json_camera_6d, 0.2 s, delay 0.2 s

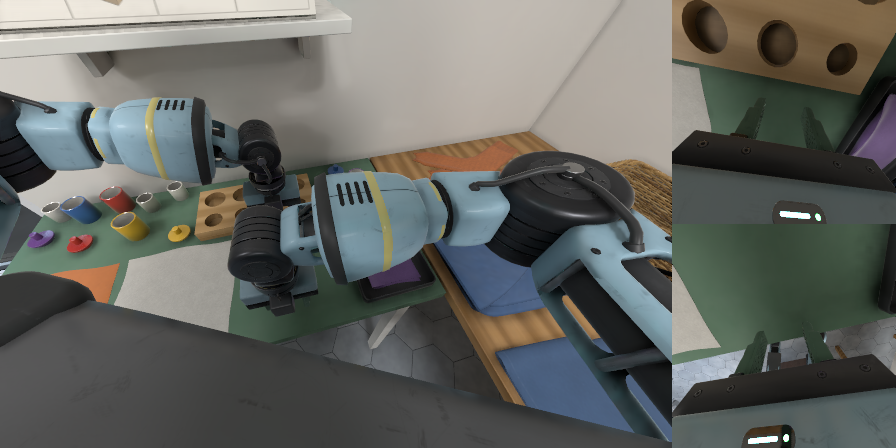R -88 153 431, 0 62 79, 97 -18 14, 50. L -136 -7 557, 0 62 79, 97 -18 14, 50. Base. Head 12 52. Camera 493, 0 -61 -79
{"right": {"position": [-0.088, 0.153, 0.431], "rotation": [-0.229, -0.765, 0.601, 0.973, -0.180, 0.142], "gripper": 0.050}, "left": {"position": [-0.136, -0.007, 0.557], "rotation": [-0.231, -0.767, 0.598, 0.973, -0.182, 0.143], "gripper": 0.050}, "base": [0.000, 0.000, 0.000], "head": [0.210, 0.909]}

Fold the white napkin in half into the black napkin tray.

{"right": {"position": [-0.089, 0.153, 0.431], "rotation": [-0.232, -0.764, 0.602, 0.973, -0.184, 0.141], "gripper": 0.050}, "left": {"position": [-0.137, -0.007, 0.557], "rotation": [-0.231, -0.767, 0.598, 0.973, -0.182, 0.142], "gripper": 0.050}, "base": [-0.014, 0.028, 0.000], "head": [0.208, 0.909]}
